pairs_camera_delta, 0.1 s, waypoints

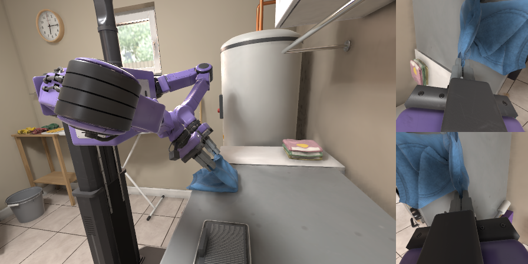R 44 117 623, 71 68 18, 69 -64 -34, 6. L 73 84 740, 65 76 -10, -69 64 34, 6. Base. Camera 1222, -6 -97 -25

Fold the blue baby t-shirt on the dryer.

R: position x=-21 y=+16 z=+11 rotation rx=-1.0 ry=+1.0 rz=-3.9 grip=+1 | L: position x=-21 y=+16 z=+9 rotation rx=-1.3 ry=+1.1 rz=-3.8 grip=+1 | base forward=+0 left=+0 turn_left=+0.0
